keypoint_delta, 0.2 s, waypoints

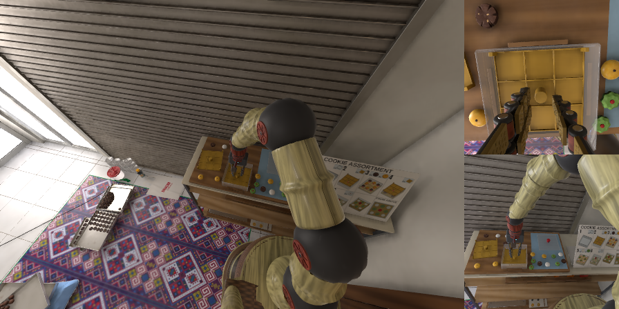R 26 860 463, 0 100 -1, 97 0 -25, 30. Base. Camera 945, -1 83 56, 100 1 0

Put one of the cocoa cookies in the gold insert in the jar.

R496466513503501499502500496 B500500500
